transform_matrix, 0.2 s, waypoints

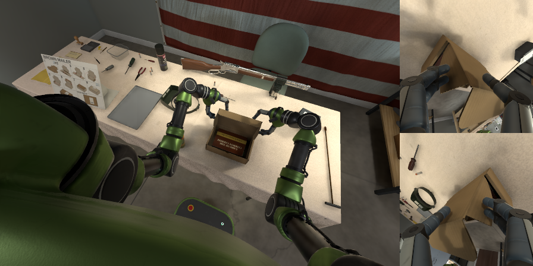R 620 -71 952, 5 47 -88, -54 -72 -42, 61, tips 0 -39 146, 12 38 147, -12 40 147. L 614 139 951, 7 -48 -87, 58 -69 43, 61, tips 0 39 145, 12 -38 147, -12 -40 146. Base. Head 24 60. Camera 95 28 1627, 45 20 -87, 41 -91 0
right matrix: 0.838 -0.544 0.051 0.620 -0.500 -0.725 0.474 -0.071 -0.221 -0.423 -0.879 0.952; gripper: 0.061; thumb: 0.000 -0.039 0.146; index: 0.012 0.038 0.147; middle: -0.012 0.040 0.147
left matrix: 0.811 0.581 0.072 0.614 0.539 -0.693 -0.479 0.139 -0.228 0.427 -0.875 0.951; gripper: 0.061; thumb: 0.000 0.039 0.145; index: 0.012 -0.038 0.147; middle: -0.012 -0.040 0.146
base: 0.000 0.000 0.000
head: 0.420 1.048

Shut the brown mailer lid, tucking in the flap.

right matrix: 0.877 -0.465 0.123 0.558 -0.475 -0.794 0.379 -0.060 -0.078 -0.391 -0.917 0.913; gripper: 0.059; index: 0.012 0.037 0.147; middle: -0.012 0.036 0.147
left matrix: 0.854 0.502 0.139 0.554 0.514 -0.770 -0.378 0.124 -0.083 0.394 -0.915 0.912; gripper: 0.060; index: 0.012 -0.039 0.147; middle: -0.012 -0.037 0.146
base: 0.000 0.001 0.000
head: 0.417 1.048
